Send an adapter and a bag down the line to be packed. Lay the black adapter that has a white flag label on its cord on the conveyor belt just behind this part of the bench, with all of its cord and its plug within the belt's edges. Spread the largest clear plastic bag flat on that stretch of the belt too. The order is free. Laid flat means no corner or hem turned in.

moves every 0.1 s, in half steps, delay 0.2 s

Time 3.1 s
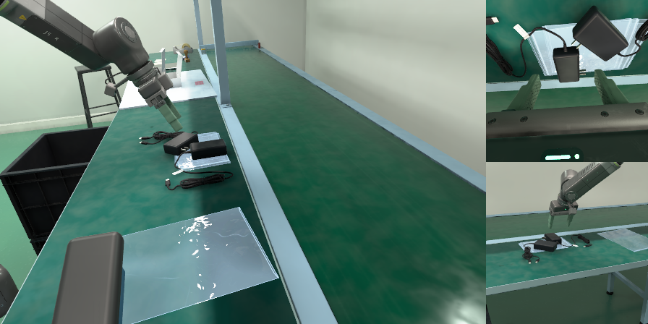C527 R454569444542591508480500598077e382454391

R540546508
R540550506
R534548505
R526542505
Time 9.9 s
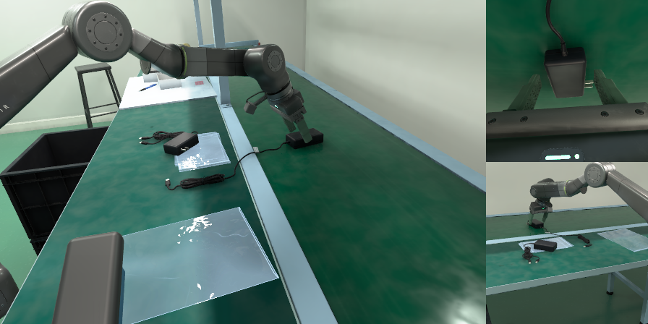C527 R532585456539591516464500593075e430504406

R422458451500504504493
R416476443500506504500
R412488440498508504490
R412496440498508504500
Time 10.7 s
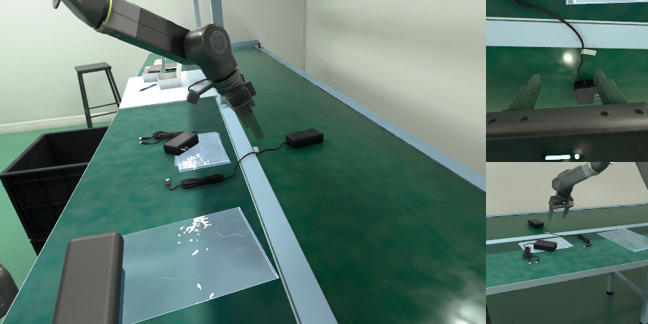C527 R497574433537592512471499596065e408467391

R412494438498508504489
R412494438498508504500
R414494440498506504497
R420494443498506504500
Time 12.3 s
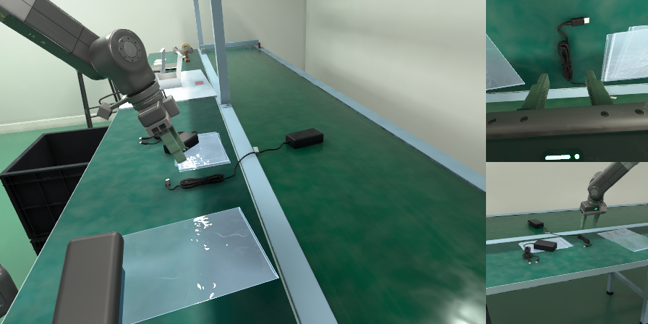C527 R462575408534594507481500598051e387450376

R534558505
R526550503
R518540503
R510528502
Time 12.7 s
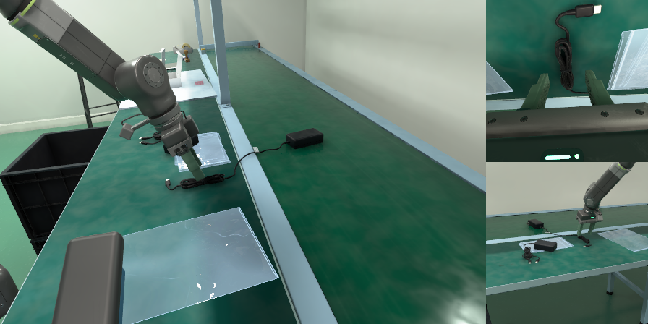C527 R470588409533594507478500598051e401459384

R504514500
hold
hold
R498498500500498500460
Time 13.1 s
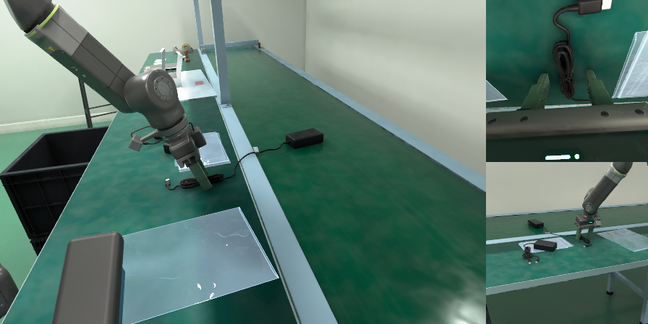C527 R472592409533594507478500598051e404461386

R498500500500498500460
R498498500500500500460
R498498500
hold
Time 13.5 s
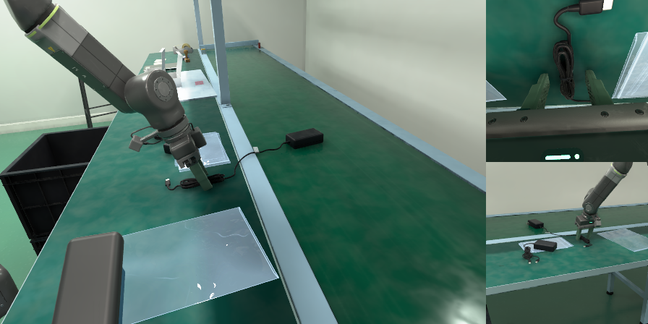C527 R472593410533594508477500597051e404462386

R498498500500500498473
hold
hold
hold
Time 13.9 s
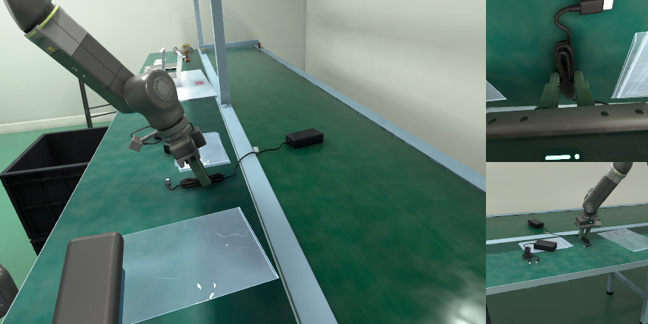C527 R472592410534594508477500597020e404461386

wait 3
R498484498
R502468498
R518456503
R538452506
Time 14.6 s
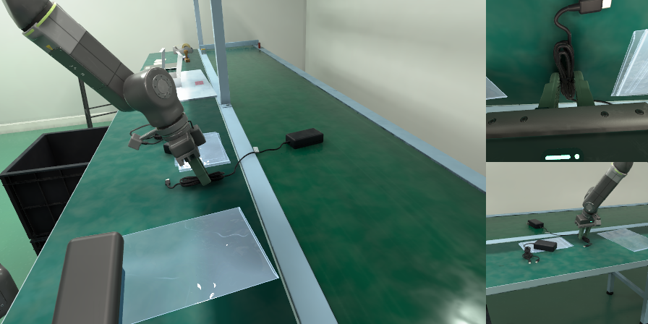C527 R472589410534594508477500597020e402460385

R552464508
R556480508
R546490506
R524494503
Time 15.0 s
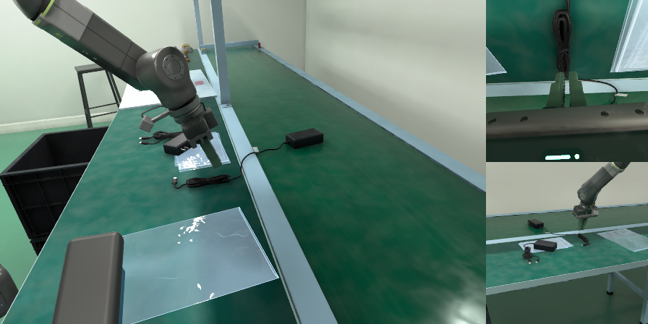C527 R481582411533594508477500597006e402459383

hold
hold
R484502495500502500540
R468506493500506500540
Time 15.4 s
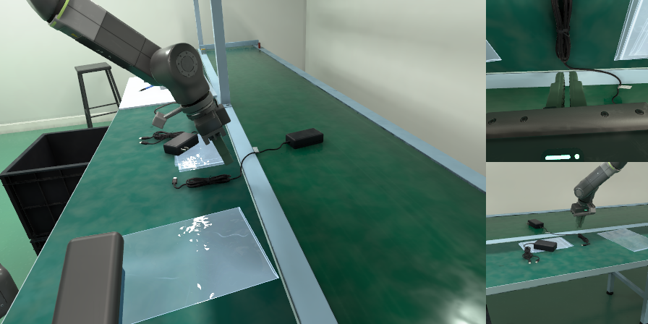C527 R486581412534594508477500597006e405461383

R452510490500508500540
R444518488500510500534
R458530490502508500500
R478540493502506500500
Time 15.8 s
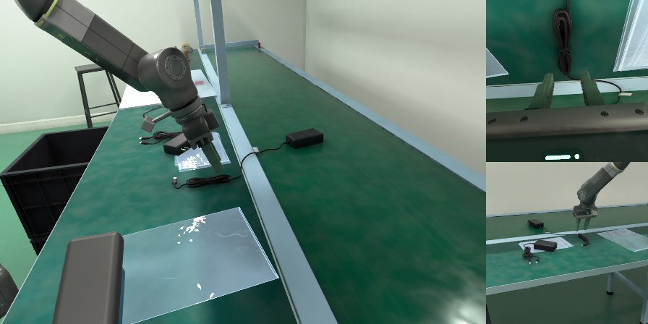C527 R478583410534594506482500598046e403460383

R494538496
R502526500
R502512500
hold
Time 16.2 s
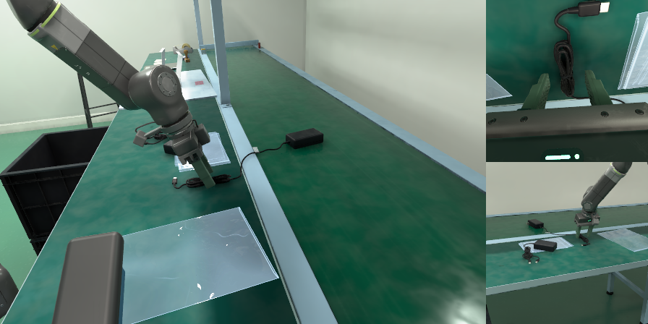C527 R475592409534594505485500599050e405462386

R500498498
R500498498500500500460
R498498500500500500460
R498498500500500500460
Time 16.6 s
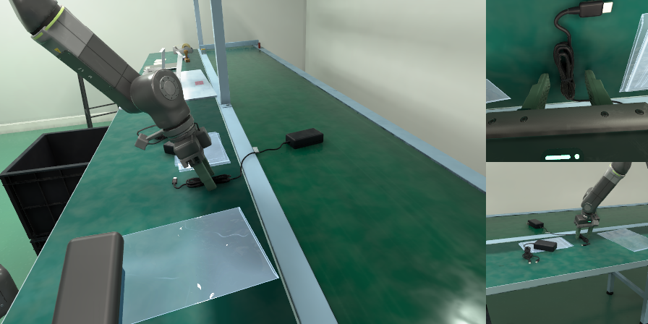C527 R475592409534594505485500599050e406463386

hold
hold
R498498500500500498474
hold
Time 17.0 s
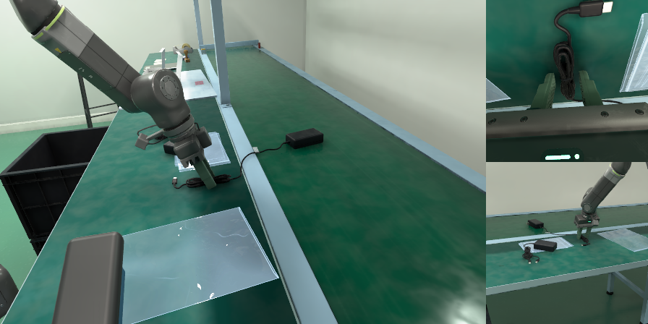C527 R475592409534594505485500599023e405463386

R498498500500500500500
hold
hold
hold
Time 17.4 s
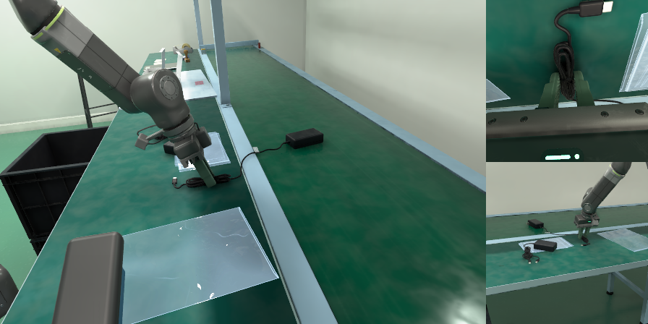C527 R475592409534594505486500599020e405463386

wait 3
R500484498
R502470500
R516456503
R534452505
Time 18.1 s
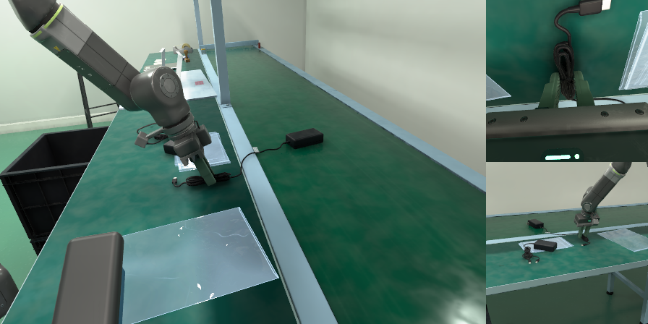C527 R475589409534594505486500599020e404461385

R548464508
R554478510
R544488508
R530492503
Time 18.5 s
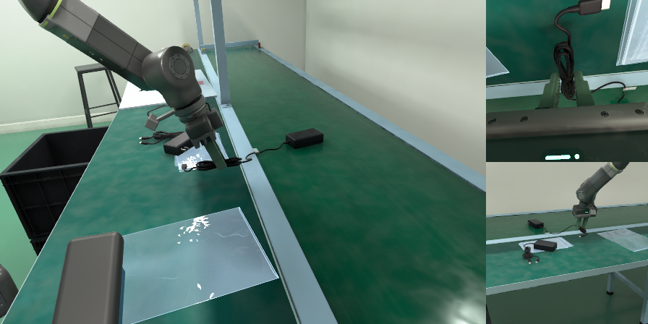C527 R484582411534594505486500599020e404460384

R514496501
hold
hold
hold
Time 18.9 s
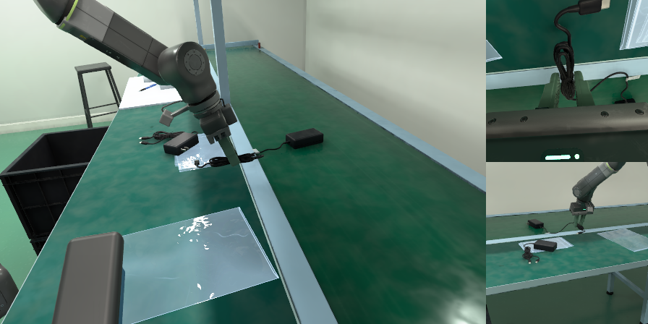C527 R489581411534594505486500599020e407463384

R514498503
R536498507
R558502510
R576502513
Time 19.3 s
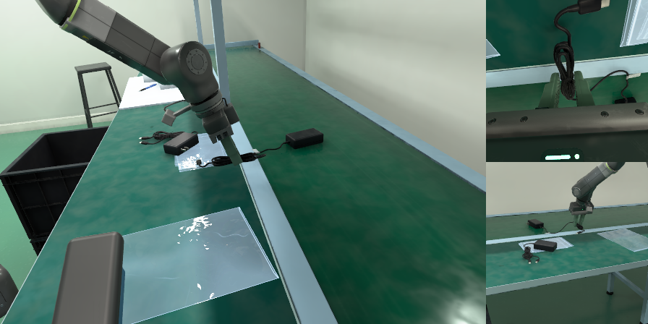C527 R493581412534594505486500599020e409464385

R588502514
R593500516
R595500518
R595500516
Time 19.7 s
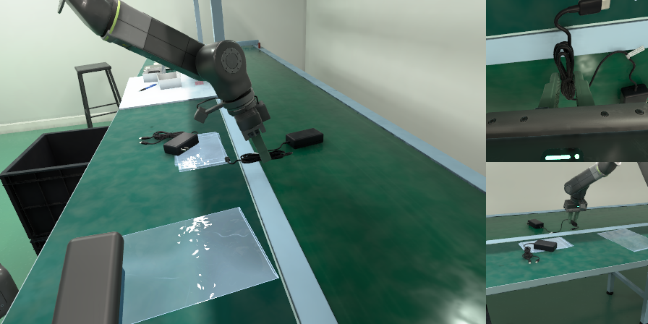C527 R512582415533594505485500599020e420475387

R595500516
R593502516
R587508518
R577516515
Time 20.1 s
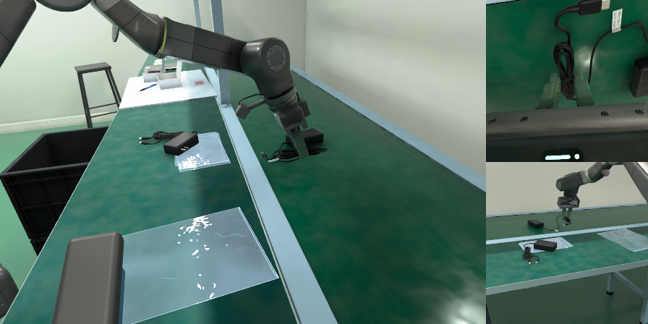C527 R531583418533594505486500599020e430486389

R552526508
R528534505
R510532502
R502528500500500498530
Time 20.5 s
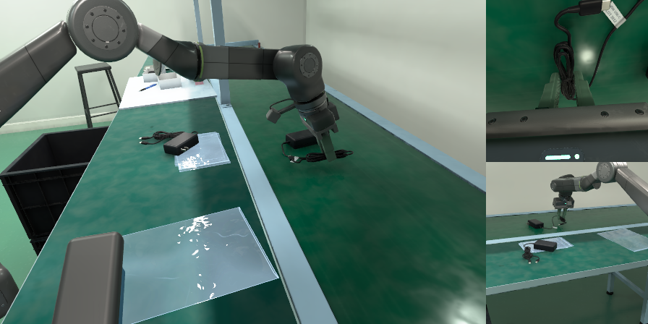C527 R546589421533594505486500599020e441508392

R498514500
hold
hold
R498496500
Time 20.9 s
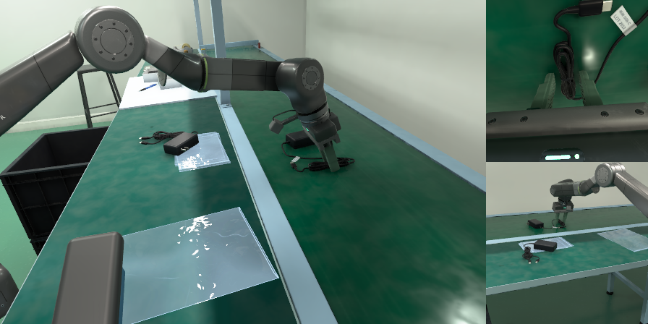C527 R547593421534594505486500599045e442510392

hold
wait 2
R490478498
R482456495
R466434491498496502500
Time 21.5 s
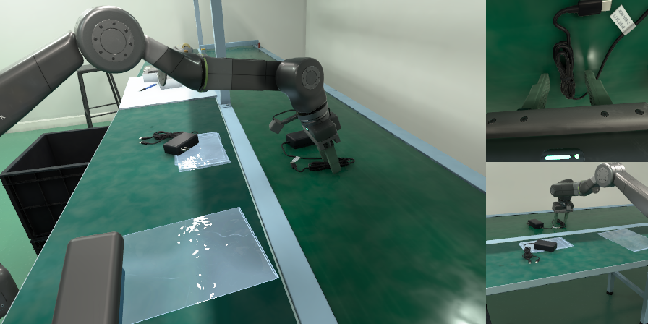C527 R546592421534594505486500599050e442509392

R451426480496488504507
R434438461492472504500
R420462443486460505513
R415480434484452507500
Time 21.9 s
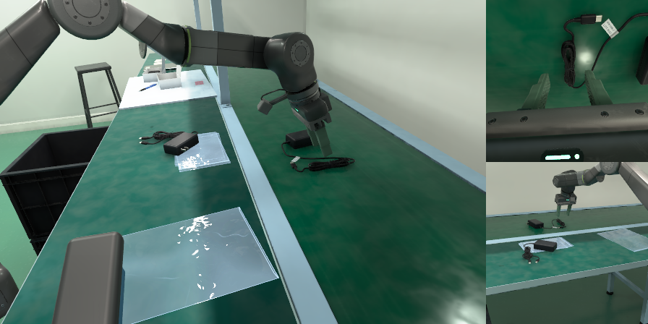C527 R538579418533594506478502598051e437497390

R413490432486446509506
R411494428486446509500
R411492428486446509506
R411492430488444509500
